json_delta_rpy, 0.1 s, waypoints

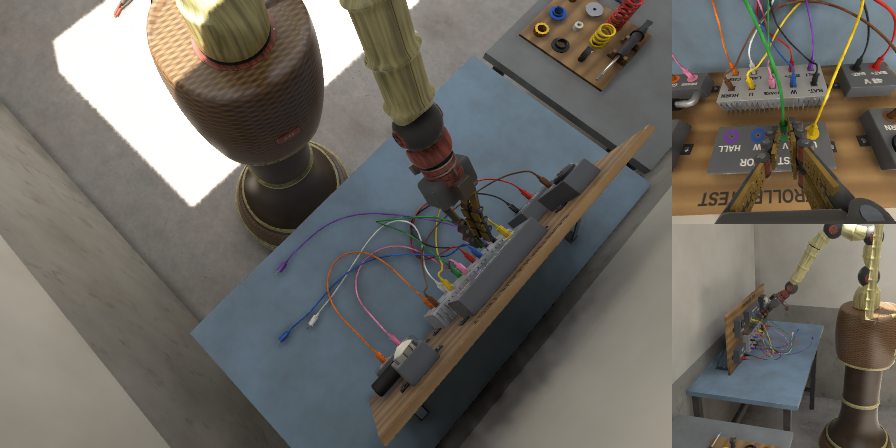R 657 182 267, 70 15 -70, -20 98 1, 12. Base. Camera 679 -135 1046, -25 12 -96, 55 83 -4

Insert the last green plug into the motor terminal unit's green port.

{"arm": {"position": {"x": 7.0, "y": 2.2, "z": -0.8}, "rotation": {"roll": 0.0, "pitch": 0.1, "yaw": 0.0}, "grip": 0.00}, "base": {"forward": 0.0, "left": -0.5, "turn_left": 0.0}}
